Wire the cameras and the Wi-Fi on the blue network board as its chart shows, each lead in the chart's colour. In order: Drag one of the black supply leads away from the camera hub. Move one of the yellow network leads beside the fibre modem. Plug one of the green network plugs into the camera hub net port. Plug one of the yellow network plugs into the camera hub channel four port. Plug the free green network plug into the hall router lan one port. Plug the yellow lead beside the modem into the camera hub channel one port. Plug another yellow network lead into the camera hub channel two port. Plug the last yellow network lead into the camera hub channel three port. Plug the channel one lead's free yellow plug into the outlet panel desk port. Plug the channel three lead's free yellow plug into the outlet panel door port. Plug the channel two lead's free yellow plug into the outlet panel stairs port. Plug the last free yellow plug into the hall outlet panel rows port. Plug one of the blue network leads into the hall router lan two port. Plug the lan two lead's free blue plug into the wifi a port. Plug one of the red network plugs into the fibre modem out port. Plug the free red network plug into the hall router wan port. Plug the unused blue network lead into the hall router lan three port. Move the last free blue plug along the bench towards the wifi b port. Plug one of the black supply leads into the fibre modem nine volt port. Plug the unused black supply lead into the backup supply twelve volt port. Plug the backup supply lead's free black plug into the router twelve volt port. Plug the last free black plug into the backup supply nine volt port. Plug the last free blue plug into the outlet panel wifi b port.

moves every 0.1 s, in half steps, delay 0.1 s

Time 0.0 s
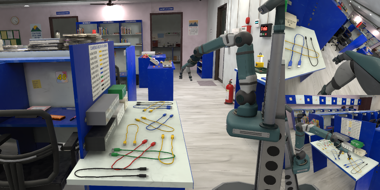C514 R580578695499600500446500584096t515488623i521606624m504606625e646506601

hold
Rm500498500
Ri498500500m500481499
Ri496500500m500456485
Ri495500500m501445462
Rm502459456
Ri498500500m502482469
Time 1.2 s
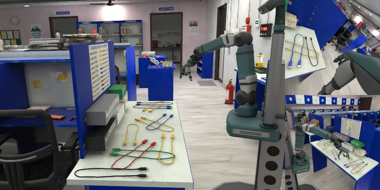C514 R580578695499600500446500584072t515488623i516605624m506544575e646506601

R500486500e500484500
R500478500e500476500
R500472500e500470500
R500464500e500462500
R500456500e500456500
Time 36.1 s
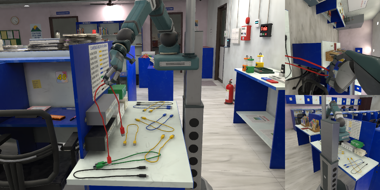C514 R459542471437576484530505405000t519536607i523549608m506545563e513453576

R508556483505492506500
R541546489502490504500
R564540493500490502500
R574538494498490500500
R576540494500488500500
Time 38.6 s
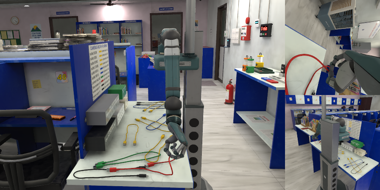C514 R524619461445574462564508424000t519536607i523549608m506545563e536505555

R532548499
R528544499500496500500
R526544499498496500500
R524538499498496500500
R518530500
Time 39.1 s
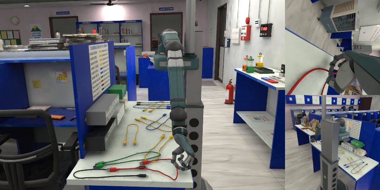C514 R531631461447574459567508426000t519536607i523549608m506545563e539518557

R512518501500498500500
R508510501
hold
hold
hold
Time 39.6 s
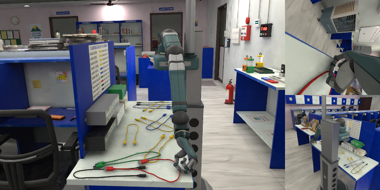C514 R533632460447574459568508427000t519536607i522548608m506545563e540521557

hold
R500500500500500500500
hold
hold
hold
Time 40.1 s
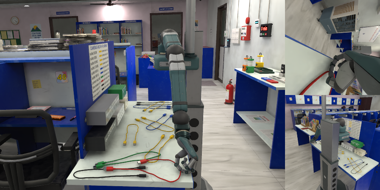C514 R533632460447574459568507427000t519536607i523549608m506545563e540520557

R500500500
hold
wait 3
Rt500505498i498496497m500500501
Rt498494504i496508503m500499504
Rt496482508i494526508m500500506
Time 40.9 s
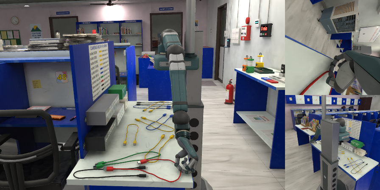C514 R533632460447574459568507427000t518536607i521550608m506545564e540521557

Rt497474508i495532508m500498508
Rt497480505i496526505m500499508
Rt499489501i497520501
Ri498514500
Rt500498500i499511500
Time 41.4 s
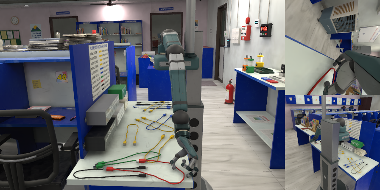C514 R533632460447574458568507427038t514511615i515584616m506543574e540520557

hold
Rt501500500i501503500
Rt501500500i501501501
Ri502499501
Ri502498501
Ri502497501
R496502502i502496500
R494500505
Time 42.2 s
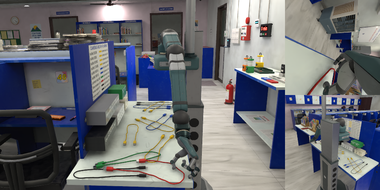C514 R534632460447574458568507427041t515509615i514589617m506543574e540520557

R492490505502500502500i502495500
R494474503
R498460500i500498500
R500456500i499500500
R500460500
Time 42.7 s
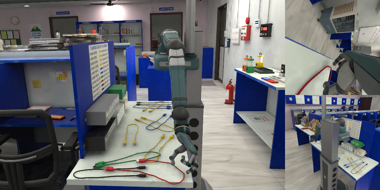C514 R533625460447574459568508427039t515509615i516584616m506543574e540512556

R498470500
R498482500
hold
hold
hold
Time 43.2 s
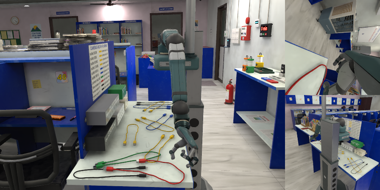C514 R533621460447574459568508427039t515509615i515584616m506543574e540507555

B497500501
B486500502
B471500504
B456500506
B446500508
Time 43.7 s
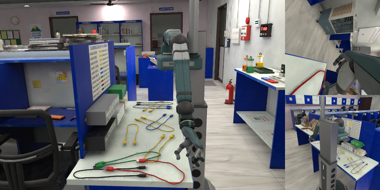C514 R544621459447574458569508428039t515509615i515584616m506543574e551507554

B441499509
B442499509
B449500507
B460500504
B475500504
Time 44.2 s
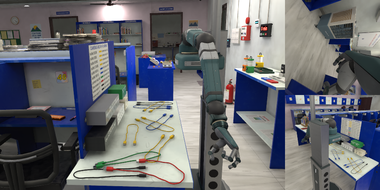C514 R576621456448574457570508429039t515509615i515584616m506543574e580507551

hold
hold
hold
hold
hold
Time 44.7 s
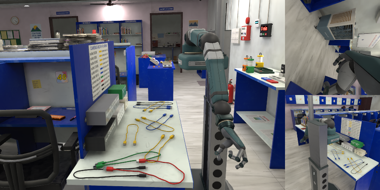C514 R579621456449574457571508430039t515509615i515584616m506543574e583507551

hold
hold
hold
hold
R498482504t500502498i500497496
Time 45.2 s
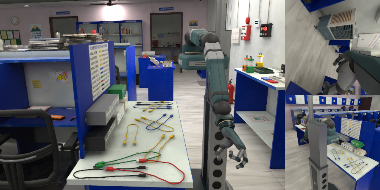C514 R579621456449574457571508430039t515509615i515584616m506543574e583507551

R493460511500502500500t501512491i501488491
R482440525500504498500
R469436542500508498500t501509494i501491496
R448450566500512498500t500500499i500501499
R432474587502514498500t500501499i500498499m500500499
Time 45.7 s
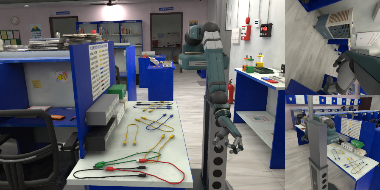C514 R573608465448575459567507426021t516521607i517572608m506543574e580489552

R421494604502516498500t500502500i500498500m500501500
R416504610502520498500t501503499
R412510614500522498500i500499500
R412510614500522498500t501504499i501497499m500500498
R410510615500524498500t500499500i500499500m500499500
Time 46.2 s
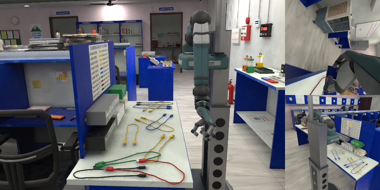C514 R553608493444576468555505416018t517524606i517570607m506544574e568479555

R412510612502524498500t500500501i500501500
R412510612502526498500t500499500i500501500m500500501
R412510612500528498500i500501500
R412510614500530498500
R412510614500530498500
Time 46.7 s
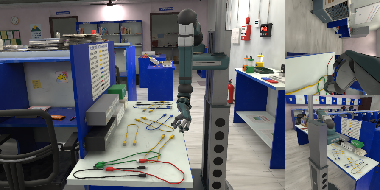C514 R532611522440578481534504406018t517524606i517570607m506544574e552478559

R412508614500532498500
R412508614500534498500
R412510614500536500500
R412510616500536500500
R414510616500538498500
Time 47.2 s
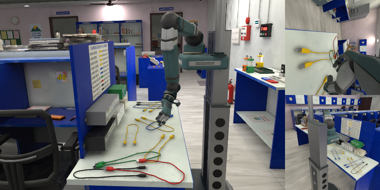C514 R511613551439579499505502400018t517524606i517570607m506544574e531481570

R414508614498540498500
R414508616498540500500
R412510618500540500500
R412510616500540500500
R416512614498540498500
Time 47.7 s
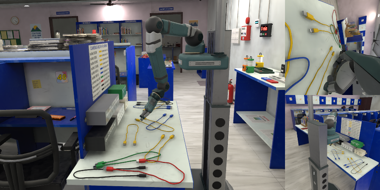C514 R492615578442580517473501404018t517524606i517570607m506544574e515483585

R425522603498536498500
R436534589498530500500
R456540561500520500500
R473534538500512500500
R487520517
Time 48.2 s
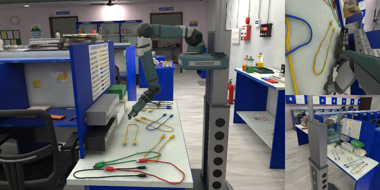C514 R477623599450581530449500414018t517524606i517570607m506544574e502491605

hold
hold
hold
R508500503
R519500507
R523500508
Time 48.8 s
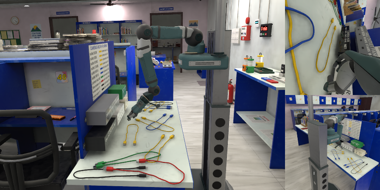C514 R478624601450581530448500414018t517524606i517570607m506544574e502492606

R523500506
hold
R506500502
hold
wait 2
R500512502t500505500i500495500
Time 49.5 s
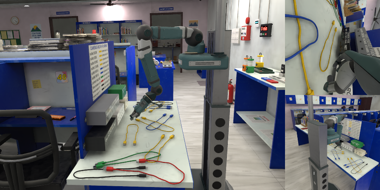C514 R481624602450581530449500414018t517524606i517570607m506544574e502493605

R500526502
R500538504i500495500
R500542502i500496500
R502536502
R502524500t500502500i500498500
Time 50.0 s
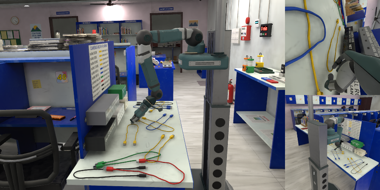C514 R481633602450581531448500414010t517529606i518563608m506544574e501502606

Rt500499500
Rt501501499i501497499m500500499
Rt501503498i501495498m500500497
Rt501505498i501495498
R500502502t500502500i500497500m500500497
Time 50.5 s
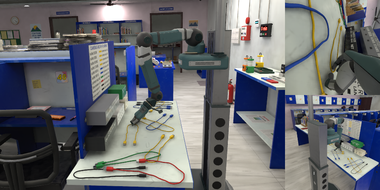C514 R481634602450581530448500414004t518532604i519559606m507544572e502503606

Rt500503500i500497500m500500497
Rt500503500i500497500m500500497
Rt500503499i500496499m500500497
Rt500503500m500500497
Rt500503500i500497500m500500497
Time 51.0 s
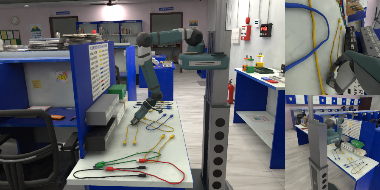C514 R481634602450581530448500414000t518536604i519555605m507544567e502503606

Ri500497500m500500497
Rt500503499i500497500m500500497
R500500500i500497500m500501498
R500496500t500503499
R500490500i500497499m500501499
R500480502i500497499
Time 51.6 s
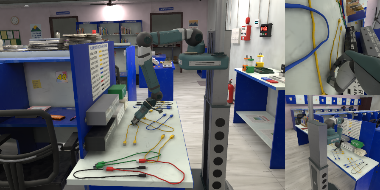C514 R481634602450581530448500414000t518538605i519552606m507544563e502503606

R498472504500502500500t500501500i500499500
R493470515500504500500i500499501m500500502
R488474529500508500500m500499503
R482484551500514500500
R473490570500520500500t500502500i500499500m500500502
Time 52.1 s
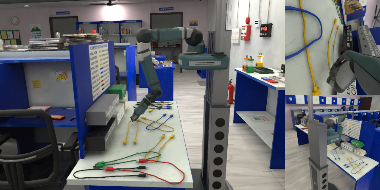C514 R480627606451581532445500417000t518538605i519552607m507544565e500496610

R470496584500524500500
R470498590500526500500i500498499m500500501
R480500592500526500500
R488498593500524500500t500503499
R499498596502524500500t500502499
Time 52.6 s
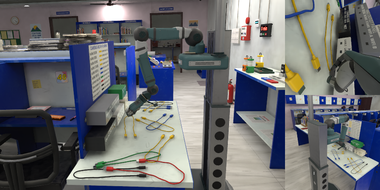C514 R474626628459581542428500430000t517539606i519552607m507544566e497495628

R505500598502526500500
R509500598500526500500
R509500598500526500500
R509500598502526500500
R507500598502526500500
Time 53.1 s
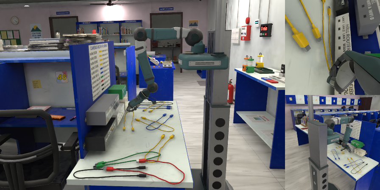C514 R475626652470581550415500448000t517539606i519552608m507544566e497495648

R509500598502526500500
R509500596500524502500
R508504584500522500500
R507512570500518500500
R505524546502510500500
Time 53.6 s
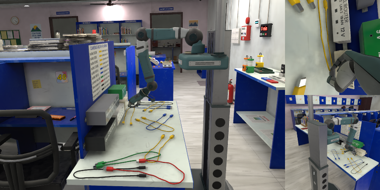C514 R478627675481581555406500467000t517539606i519552607m507544566e501495664

R504530524502506500500
R501526510
R500518504
R500510500
R500504500
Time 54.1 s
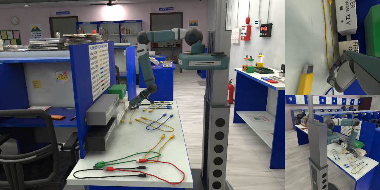C514 R478633680483581556404500470000t517539606i519552607m507544566e501500666

hold
hold
R500500500500500500500t500500501i500500501m500500501
Rt499489506i498512506m500499503
Rt497478509i496526508m500500505
Rt498473508i496528507
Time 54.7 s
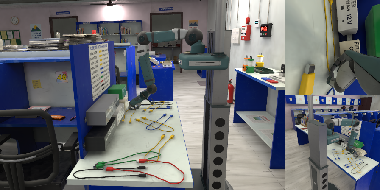C514 R478633680482581556404500470007t516531611i518561612m507543569e501501666

Rt497478504i497528504m499500505
Rt499482501i499522501
Rt500485500i500516501
Ri501513501
hold
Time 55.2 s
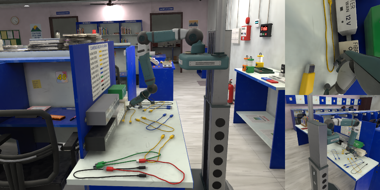C514 R479633679482581556404499470046t511503615i514585616m506543574e501501666

R496506502t503498500
Rt505501501i502510501
Rt505502501
Rt506504501i503509501
Rt507505500
Rt507505500i503507500
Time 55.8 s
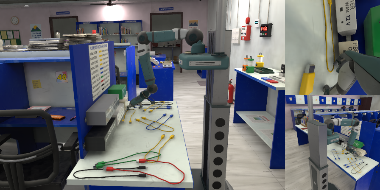C514 R479632679482581556405500470046t513505615i515587617m506543574e501500666

Rt506505500
R496506502t506505500i502506500
R494498502i502505500
R494486500t506503499i502504500
R494472500i501503500
R496458502t500499500i500503500
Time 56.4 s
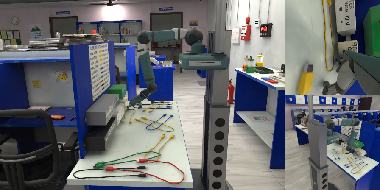C514 R479631679483581556405501470039t519511615i518587617m506543574e501497666

R496452502t496498501i499503500
R496460504i499502500
R496472504t497499500i498502499
R496482504i498502499
Ri498502499
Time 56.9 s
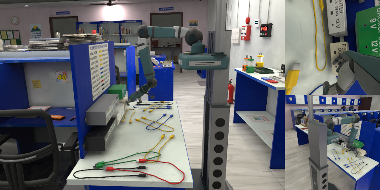C514 R479621679483581556405500470040t515509615i517586617m506543574e502489666

Ri497502499
Ri497502499
Ri497502499
R499498492500498500500i497502500
R504498476500494500500
R514498445500488502500
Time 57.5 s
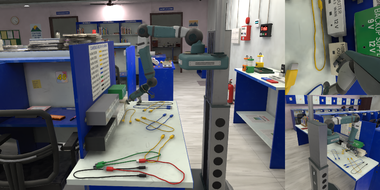C514 R479621678482581556405500469040t515509615i514585616m506543574e502488664

R526500410500478502500i501500500
R532500383502470502500i501498500
R535500369502464500500
R537500363502460500500i501499500
R536500361502458502500
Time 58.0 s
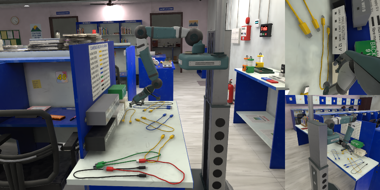C514 R484620655470580552413500450040t515509615i514585616m506543574e497491649

R536500361500456502500
R536500361500454502500
R536498359500452502500
R538500359500452502500
R540500359500452502500
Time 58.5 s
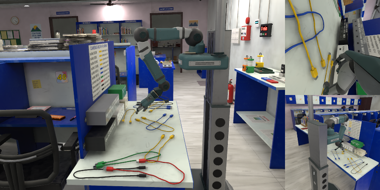C514 R494620617449578536442500418040t515509615i515585616m506543574e500496610

R540500359500452502500
R538498357500454502500
R538498357500456502500
R540498357500458502500
R542500357498460502500
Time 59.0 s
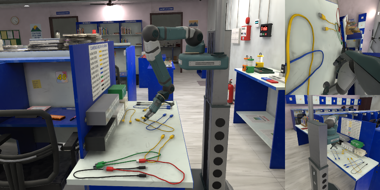C514 R503620581438577514479500402040t515509615i515585616m506543574e516493582

R542500357498462502500
R540498357500464502500
R540496357500468500500
R542498359498470500500
R542498359498472502500
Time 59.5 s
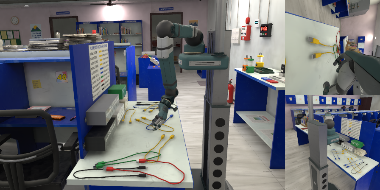C514 R512619545435576494510500401040t515509615i515585616m506543574e535489566

R542498361498474502500
R542496363498476502500
R541498371500480500500
R534498391500484500500
R527498422498488500500
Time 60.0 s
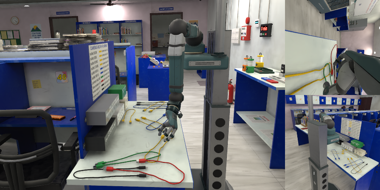C514 R521619510437575480531500405040t515509615i515585616m506543574e548490558

R517498455
hold
R504498496500498500500
hold
R502500500
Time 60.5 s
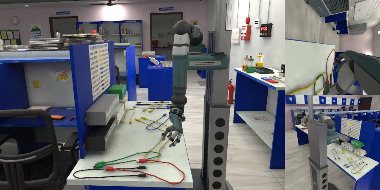C514 R524619502437574477535500406040t515509615i515585616m506543574e550491557

B504500500
B515500498
B530500496
B544500494
B554500492
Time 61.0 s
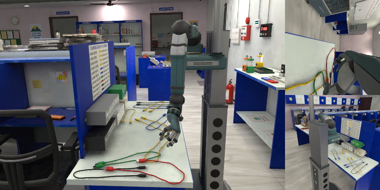C514 R519619503437574477535500406040t515509615i515585616m506543574e545491558

B559499492
B558499492
B552500494
B540500496
B526500497
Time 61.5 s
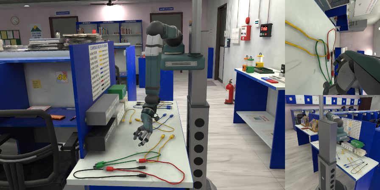C514 R484619507437575479532500405040t515509615i515585616m506543574e511491562

hold
hold
hold
hold
hold
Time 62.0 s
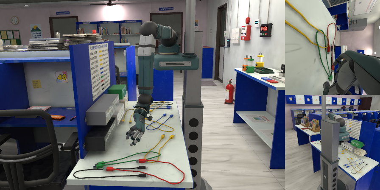C514 R480619508436574479532500405040t515509615i515585616m506543574e508491562

hold
hold
R491504487t501506494i501491491
R477510472500502500500t501512491i501488491
R461516454500504500500t501511492i501489493
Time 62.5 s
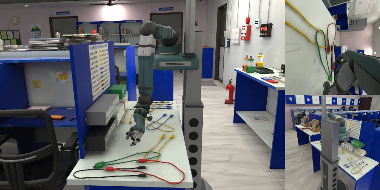C514 R478620506436574479532500405033t515513612i516579611m506543574e507493562

R454520442t501507497i500500499
R459518448500502500500t500501498i500498499m500500499
R472512463498502500500t500502500i500497500m501500500
R486506481t500502500
R495500492t501502500m500500501
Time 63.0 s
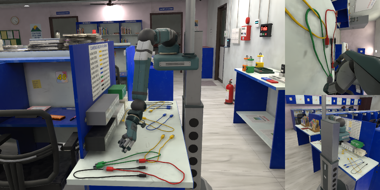C514 R469624495436574481529500404021t516521606i517572607m506543574e505500562

R500500500500500500500t501500500
Rt501502499i501497499m500500499
Rt500500499i500499500m500501500
Rt500501500i500501500
R500502500t500504501i500496501m500500501
R498512496
